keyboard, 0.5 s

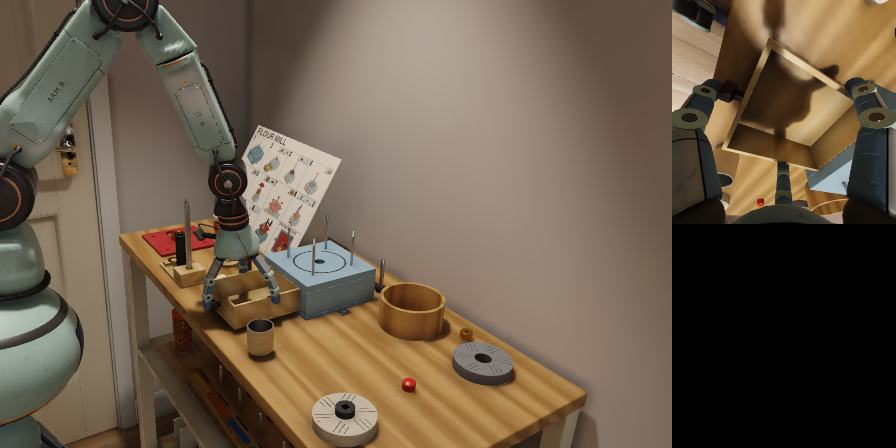R -163 583 1107, 10 99 7, 81 -12 57, 142, tips 0 -79 147, 70 39 147, -68 38 147. Base. Camera 641, 2 36 93, 100 -5 0

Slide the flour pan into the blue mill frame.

> d13 w9 x15 middle 1 1 -1
